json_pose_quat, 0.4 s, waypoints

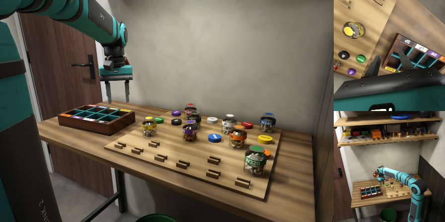R 532 216 128, 0 1 -100, -62 79 1, 52. Camera -65 -295 331, 84 44 -31, 46 -89 -2
{"arm": {"position": [0.532, 0.216, 0.128], "rotation": [0.001, 0.327, -0.945, -0.005], "gripper": 0.052}}

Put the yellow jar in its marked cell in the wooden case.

{"arm": {"position": [0.530, 0.146, 0.128], "rotation": [0.003, 0.558, -0.830, -0.004]}}
